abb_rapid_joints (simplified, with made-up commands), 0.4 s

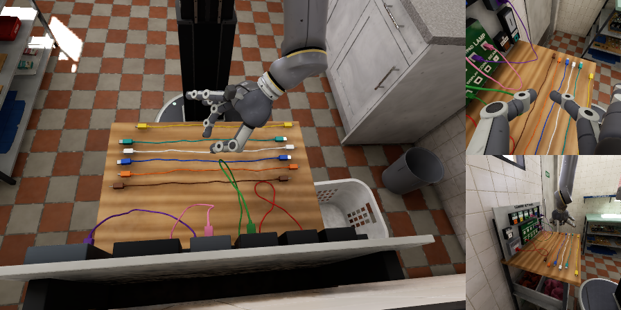R joints 0 50 19 121 112 -68 97, 521 -52 1000, 19 -65 -73, -96 -26 -2, 24, tips 0 -25 176, 30 125 157, 0 22 178, -30 125 157. Torso joints 966. Camera 862 -120 1565, -45 17 -88, 16 98 11
MoveAbsJ [0.3,50.4,19.4,121.0,111.8,-67.8,96.9], v10, fine, tool0;
g_MoveTo 24.0;
Set_thumb [0.0,-24.8,176.0];
Set_index [30.3,125.0,156.7];
Set_middle [0.0,22.5,178.1];
Set_ring [-30.3,124.7,156.9];
Set_torso [966.1];

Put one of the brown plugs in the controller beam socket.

MoveAbsJ [7.4,56.8,14.9,111.9,116.2,-65.9,94.7], v300, fine, tool0;
Set_thumb [0.0,-25.1,175.9];
Set_index [30.3,124.9,156.6];
Set_ring [-30.3,124.3,157.7];
